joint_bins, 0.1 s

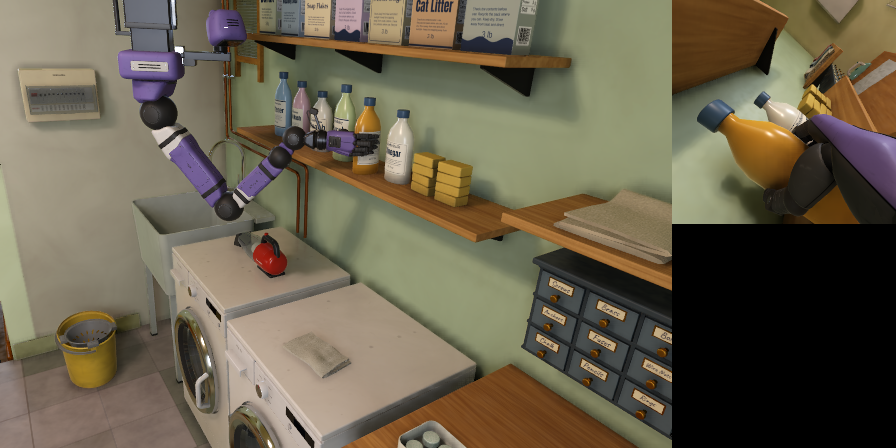R joints 15 31 114 -6 -55 94, 659 -127 620, 91 42 0, 42 -91 0, 58, tips 14 12 123, 21 85 123, 4 85 123, -13 86 120, -28 91 103. Torso joints 467. Base. Camera 281 -1674 937, 17 91 -37, 99 -16 5

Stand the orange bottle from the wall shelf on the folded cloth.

138 125 139 108 122 146 118 128 128 128 128 128 128 128 128 128 128 128 128 127 133 125 128 128 128 128
